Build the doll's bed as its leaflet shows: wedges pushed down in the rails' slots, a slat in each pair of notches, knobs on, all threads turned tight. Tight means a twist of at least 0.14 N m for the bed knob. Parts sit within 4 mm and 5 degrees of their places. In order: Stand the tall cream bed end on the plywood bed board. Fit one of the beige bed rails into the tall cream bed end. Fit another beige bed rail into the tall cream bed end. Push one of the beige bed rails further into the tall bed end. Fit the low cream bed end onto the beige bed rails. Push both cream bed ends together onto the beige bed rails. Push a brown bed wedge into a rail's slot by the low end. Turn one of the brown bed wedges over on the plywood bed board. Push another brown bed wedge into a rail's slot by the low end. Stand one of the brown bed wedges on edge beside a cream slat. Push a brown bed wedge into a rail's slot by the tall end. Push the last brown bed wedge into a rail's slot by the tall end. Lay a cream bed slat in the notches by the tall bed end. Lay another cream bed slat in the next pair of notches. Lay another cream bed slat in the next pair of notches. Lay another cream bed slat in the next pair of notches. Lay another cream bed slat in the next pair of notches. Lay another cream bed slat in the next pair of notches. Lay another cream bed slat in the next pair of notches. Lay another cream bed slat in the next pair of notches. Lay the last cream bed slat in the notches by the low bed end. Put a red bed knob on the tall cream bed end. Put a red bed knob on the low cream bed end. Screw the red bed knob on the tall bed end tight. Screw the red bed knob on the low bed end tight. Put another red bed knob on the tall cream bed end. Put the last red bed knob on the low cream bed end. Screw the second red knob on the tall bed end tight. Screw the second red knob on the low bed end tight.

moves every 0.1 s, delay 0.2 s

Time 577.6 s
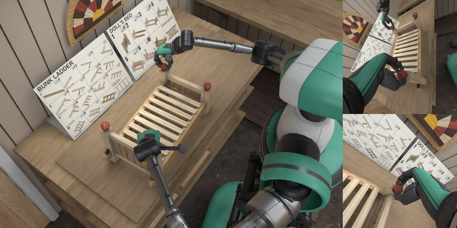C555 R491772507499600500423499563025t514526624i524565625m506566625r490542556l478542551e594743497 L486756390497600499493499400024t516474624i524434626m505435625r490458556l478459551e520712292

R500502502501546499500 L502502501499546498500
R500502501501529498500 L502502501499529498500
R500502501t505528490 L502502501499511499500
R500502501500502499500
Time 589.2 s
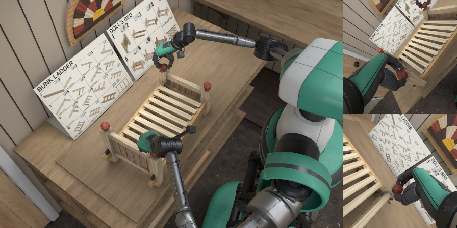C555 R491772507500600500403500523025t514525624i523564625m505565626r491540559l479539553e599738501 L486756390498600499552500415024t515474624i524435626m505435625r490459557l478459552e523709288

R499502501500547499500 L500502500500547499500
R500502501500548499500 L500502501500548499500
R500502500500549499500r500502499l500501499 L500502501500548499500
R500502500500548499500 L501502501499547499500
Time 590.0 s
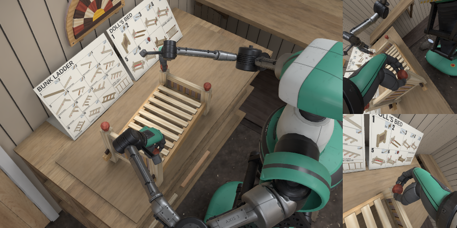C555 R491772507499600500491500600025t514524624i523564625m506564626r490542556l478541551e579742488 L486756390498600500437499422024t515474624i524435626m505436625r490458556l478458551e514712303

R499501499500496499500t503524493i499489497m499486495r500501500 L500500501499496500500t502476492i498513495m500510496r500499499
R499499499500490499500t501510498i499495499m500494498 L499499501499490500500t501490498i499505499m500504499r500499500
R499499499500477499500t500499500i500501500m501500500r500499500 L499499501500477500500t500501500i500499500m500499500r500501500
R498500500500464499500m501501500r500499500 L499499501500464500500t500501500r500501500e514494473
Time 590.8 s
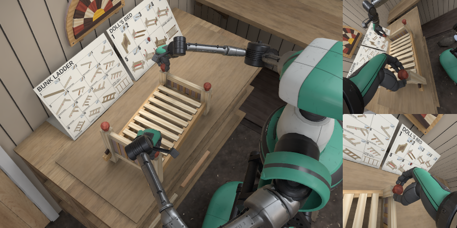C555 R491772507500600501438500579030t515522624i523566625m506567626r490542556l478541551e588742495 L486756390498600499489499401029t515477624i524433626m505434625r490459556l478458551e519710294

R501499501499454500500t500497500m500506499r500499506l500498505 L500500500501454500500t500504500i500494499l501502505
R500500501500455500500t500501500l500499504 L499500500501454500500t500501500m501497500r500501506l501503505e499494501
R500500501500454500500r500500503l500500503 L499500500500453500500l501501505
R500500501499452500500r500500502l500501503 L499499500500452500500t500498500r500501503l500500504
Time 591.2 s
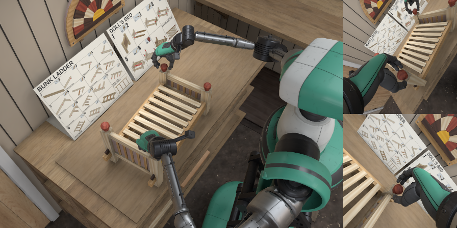C555 R491772506500600501402500522040t515518624i523573625m506574625r490540560l478539554e598739500 L486756390498600500554501416041t515482624i524426625m505427625r490460560l478460554e523708288

R500499501499452500500r500500502 L499499500500451500500i500501500r500500502
R500500500499452500500l500500503 L499500499500451500500r500500502
R500500500500454500500r500500502 L499500499500453501500r500500502l501500501e480498538
R500500499500456500500r500500502 L499500499499456500500r500500502
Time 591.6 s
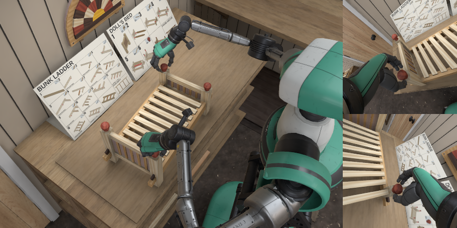C555 R491772507500600501411501454039t515520624i523573625m506574625r490540563l478540558e592736499 L486755390499600500596501471039t515480624i524426625m506427625r490460564l478461558e518707294

R500499499500464501500r500500502 L500500499499464500500
R501500499500476500500 L501502499499476500500
R501499501501488500500 L501500499499487500500
hold
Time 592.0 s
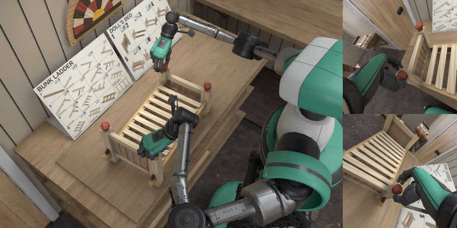C555 R491772506499600500452499413039t515520624i523573625m506574625r490540566l478540559e574727492 L485756390498600501596502528039t515480624i524426625m506427625r490460566l479461559e511707309

L501500500
R501500500500500500500
R500500500
hold
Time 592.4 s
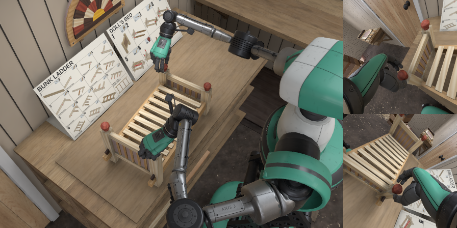C555 R491772507499600501457500409039t515520624i523573625m506574625r490540566l478540559e570724489 L486756389498600500594502535039t515480624i524426625m506427625r490460566l479461559e510708313

hold
R501499500t500505500i500495500m500496500 L501499500t500495500i500504500m500504500
L502499501
R501499500500501500500t500505500i500495500m500496500 L501499501500501500500i500504500m500504500
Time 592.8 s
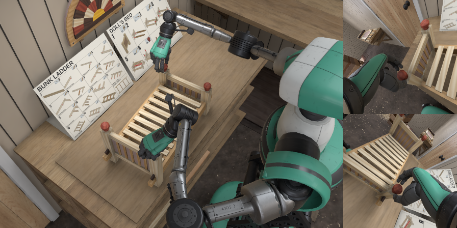C555 R491772507500600500458500409039t515520624i523573625m506574625r490540566l478540559e570723489 L485756389498600500594502535039t515480624i524427625m506427625r490460566l479461559e510708313

Rt500499500i500495500m500496500 Lt500501500i500504500m500504500
R500500500500501500500i500495500m500496500 Li500504500m500504500
Ri500495500m500496500 L500500499500501500500i500504500m500504500
R500500500500501500500i500501500m500496500 Li500504500m500499500
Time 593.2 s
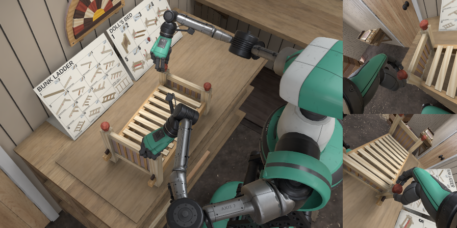C555 R491772507500600500457500410030t515523625i524567625m506569625r490540566l478540559e571724490 L486755390498600500594502534030t515477624i524432625m506432625r490460566l479461559e510708313

Ri500501500m500496500 Lt500499500i500499500m500501500
Rm500495500 Lt501489498i499504499m500505498r500499499l500500499
R501500500500502500500t501511498i499493498m500497498r500500499l501500500 L501500501500502500500t502480496i499508498m499509497r500500497l500500497
R501500500500507500500t502518496i499490498m499494497r500500497l501500497 L501500500500507500500t501483496i499508498
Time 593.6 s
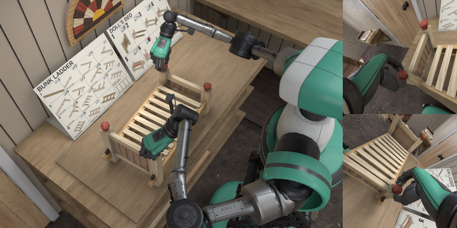C555 R491772507499600500456500410030t515521625i524566626m506565625r490540566l478540559e571724490 L486756389498600500594502533030t515478624i524433625m506433625r490460566l479461559e510708312

R501501501500514500500t501514497i499492498 L500500500500514500500t501482495i499509497m500509496r500500497
R500501501500527500500t502515496i499492498m500493497r500500497 L500501500500527499500t501482495r500500497l501499498e509496475
R500501500500539500500t502517496i498490497m500492497r500500497l501500498 L500501500500539499500t501480494i499511497m500511496l501499498
R500502500500545500500t503520495i498489497m500491497l501501498e546519519 L501502500500545500500t501479494r500500497l501499498
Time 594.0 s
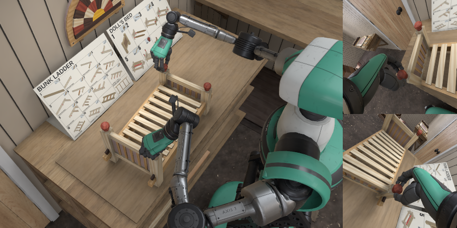C555 R491772507500600500442500418026t514524624i524565625m506565625r490540563l479540557e575728492 L486756390498600500598502518026t515475624i524435625m506434625r490460563l479461556e511708310

R500502501500547500500t504523493i498487496m500490496r500500497l500501498 L501502501500547500500t502476493i498512497m499512496r500500497l500500498
R500502501500548500500t504525492i498486495m500488495r500500497l500500498 L501502501500548499500t502474491i498513496m499513495l500500498e520499468
R500502500500548501500t504526491i498485495l500500498 L500502501500548499500t502473491m500514495r500499497l500500498
R500502500500547501500r500501497l500501498 L500502500500547500500m500514495l500499498
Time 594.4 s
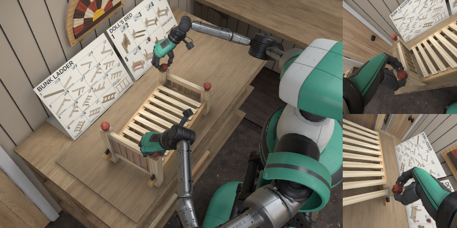C555 R491772507501600501404501471025t514525624i524564625m506565625r490540560l479540554e593736500 L486756390498600499588501453025t515475624i524435625m506434625r490460559l479460554e518708295

R500502500500547500500l500501498 L501502500500546500500
R499502500500547500500 L500502500500546499500
R499502500500546500500m499487495r499501499l500501499 L500502500500546499500r499499499l500499499
R499502501500547499500 L500502501500547499500
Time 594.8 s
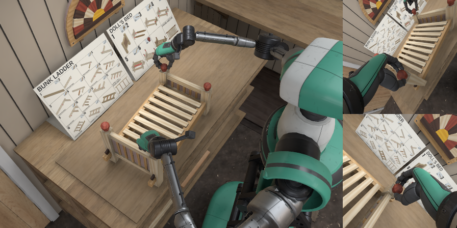C555 R491772507500600500408500540024t514525624i525564625m507565625r491541557l479541552e599737501 L486756390498600499538500408025t515475624i524436625m506435625r490459557l479459552e523707288

R499502501500548499500 L500502501499548499500
R499502501500549499500t505526492r500502499 L500502501499549499500t503472491r500498499e482504529
R499502501500548499500 L501502501499548499500
R500502500501533499500 L501501501499533499500
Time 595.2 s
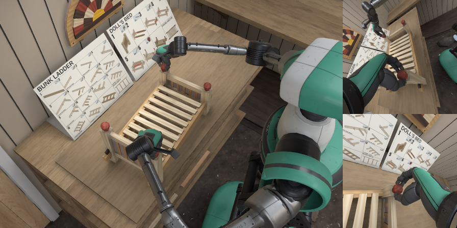C555 R491772507499600500455500589024t514525624i525564625m506564624r490542556l478542551e589741495 L486756390497600500470499405025t515475624i524436625m506435625r490458556l478458551e519710294

hold
L501502501499503499500
Rt507527491i497486495m500489495
R499502500
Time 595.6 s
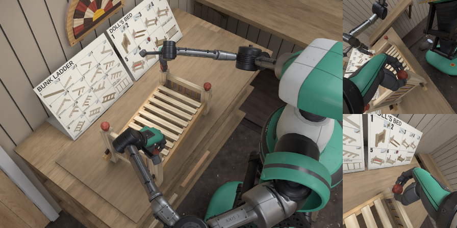C555 R491772507499600500491499600024t513525624i525563625m506564624r490543556l478542551e579741488 L486756390497600500437499423025t516475624i524436625m506435625r490457555l478458551e513711303

Rt505523493i497488496m500490496 Lt501476493i498511497m499510496
R498500500500497499500t502510498i499495499m500496499 L500500501500497499500t500490498i499505499m500504499
R498499500500493499500t499500500i501500500m499500500 L500499501500492499500t500501500i500499500m501500500
R498499500500480499500t499499500i501501500m500501500 L500499501500480500500t500501500i500499500m500499500
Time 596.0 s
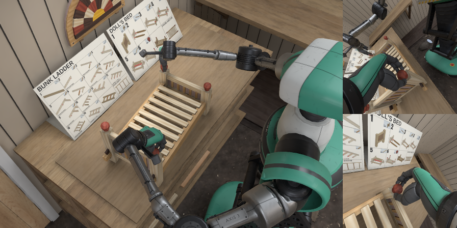C555 R491772507499600501491499600024t514525624i524564625m506564624r490543556l478542551e578741488 L486756390498600500437499423025t516476624i524436625m506435625r490457555l478458551e513711304

R498499500500466500500t500499500i500502500m500502500 L499499500500466500500t500501500i500498500m500498500
R500499500500457500500t500499500i500503500m500502500e533496522 L500499499500457500500t501501500i500498500m500498500e516492471
R501499500500454500500t500497500i500505500m500505500 L501499499500454500500t501504500i500495500m500495500
R501499500500453500500t500496500i500507500m500507500r500499502l500500503 L501499500501453500500t500503500i499493500m500493500r500501502l500501501
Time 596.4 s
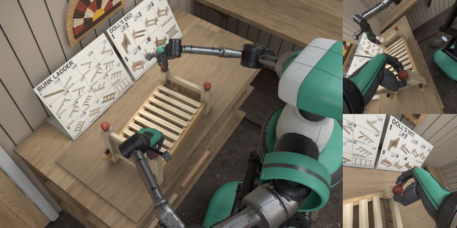C555 R490772507500600500456499590030t515522624i525566625m506566625r490543556l478542551e584742492 L486756390498600500469499405030t516478624i525433625m506434625r490457555l478458551e516711297

R500500500499453500500i499506500r500498506l501498505 L500500501501454500500t499502500r500502506l501502505
R500500500499453500500t501500500r500498504l501497505 L499499500501454500500t499500500r500504506l500502504
R500500500499454500500r500498506l501498505 L499500500500454500500r500501506l501502506
R500500501500454501500r500499505l500500503 L499500500500453500500r500500504e493495509
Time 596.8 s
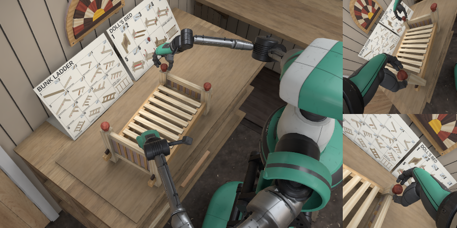C555 R491772507501600500409500541040t514518624i524573625m506573625r490542559l478541554e596739500 L486756390498600500536500407039t516481624i524426625m507427625r490459559l478459553e523708288

R500500501500453501500l500500502 L499500500500452500500r500499503l501501504
R500499501499452500500l500500502 L499499500500451501500r500500502l500500502
R500499500499451500500r500500501 L499500500500451501500r500500502
R500500499500453500500r500500501 L499500499500453500500l500500501e480497537
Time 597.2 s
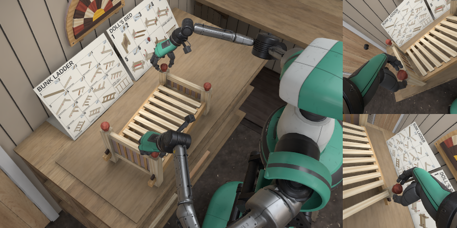C555 R491772507500600501404501474039t515519624i524573625m506574625r490540565l479540558e596736501 L486756390499600500587501452040t515481624i524426625m507426625r490459564l479461559e520706291

R500500499500456500500 L499501499499456500500
R500499499500462500500 L500500499499462500500
R501500499500474500500 L501501499499473500500
R501499500500486500500 L501500499499485500500
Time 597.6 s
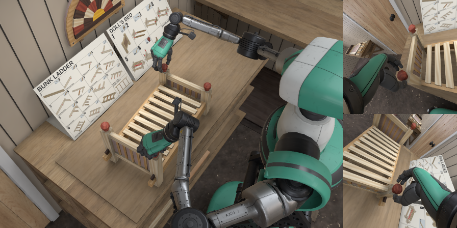C555 R491772507500600500441500419039t515519624i524573625m506574625r490540566l479539560e580730495 L485755390498600501599502516040t515481624i524426625m507426625r490459566l479461560e512705306

R501499500501494500500 L501500500499494499500
R501500500
L501499500
hold
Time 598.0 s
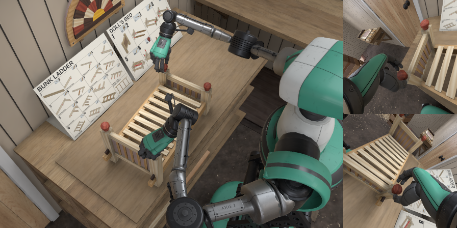C555 R491772506500600500458500409039t515519624i524573625m506574625r490540566l479539560e570723489 L486756390498600500594502535040t515481624i524426625m507426625r490459566l479461560e510707313

hold
hold
Rt500504500i500495500m500496500 L500500499t500495500i500504500m500504500
Rt500505500 Li500505500m500505500
R501499501500501500500i500495500m500496500 L501500499500501500500t499495500
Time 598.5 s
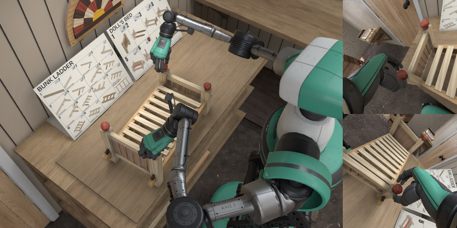C555 R491772507500600501458500409039t515519624i524573625m506574625r490540566l479539560e570723489 L486756390499600500594501535040t515481624i524426625m507426625r490459566l479461560e510707313

Rt500504500i500495500m500496500 Lt499500500i500505500m500505500
Rt500498500i500495500m500496500 Li500505500m500505500
R500500499500501500500t500498500i500499500m500496500 L500500500500501500500t500501500i500505500m500505500
Rm500495500 L500500500t500495499i500502499m500502499
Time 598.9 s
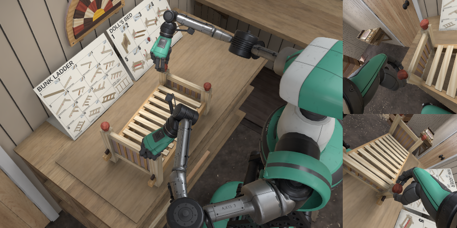C555 R491772507500600501457500410029t515524624i524568626m506568625r490540566l479539560e570724490 L486756389499600500594502534030t515477625i524432625m506432625r490459566l479461560e510707313

Rm500495500 Lt501483496i499506498m499505497r500500498l500499498
R501500501500501500500t500506499i499495499m500498499 Lt502473492i498510497m499510496r500500497l501500497
R501500501500502500500t501515497i499491498m500495497r500500497l500500498 L500499500500502500500t503471491i498513496m499512495
R500501501500507500500t502522494i499488496m500491495 L500499500500507501500t502480495i499509498m500509497r500500497l501499497
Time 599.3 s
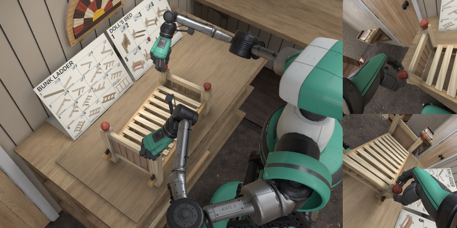C555 R491772507500600501456500410030t515522624i524567626m506565626r490540566l479539560e571724490 L486756389499600500594501533027t515476624i524434625m506434625r490459565l478461559e510707312

R500501500500514500500t503524493i498486496m499488495r500500497l501500497 L500500500500514500500t502482495m500508497r500500497l501500497e504496487
R500501501500527500500t503526492i498485496m499487495r500500497 L500501500500527500500
R500501501500539500500r500500497l501501498 L500502501500538500500t502480494i499510497r500500497l500500498
R500502501500545501500i498486495r500500497l501500498e547518519 L500502501500545499500l500500498
